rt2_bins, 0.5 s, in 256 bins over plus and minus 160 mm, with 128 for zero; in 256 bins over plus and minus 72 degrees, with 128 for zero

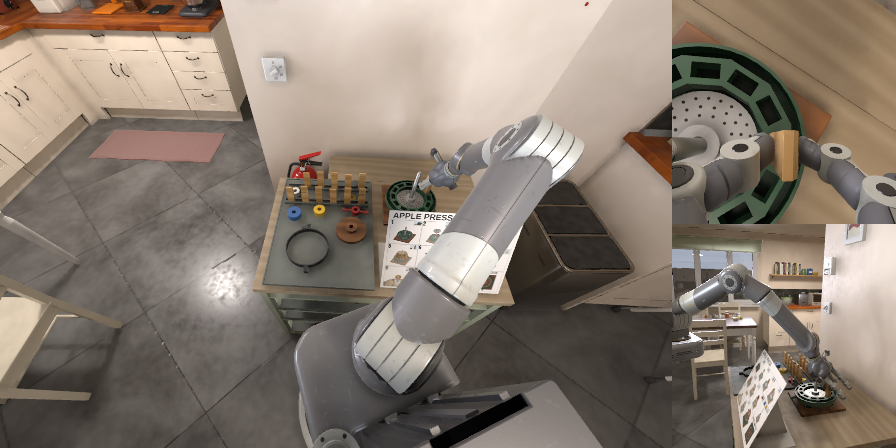R 600 -501 120, 48 -8 -87, 9 -99 13, 10, tips 0 -17 175, 30 95 176, 0 16 177, -30 95 176. Base. Camera 9 131 907, 55 -20 -81, -34 -94 0

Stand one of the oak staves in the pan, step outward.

0 128 128 120 128 128 128 255 128 128 128 128 128 128 128 128 128 128 128 128 128 128 128
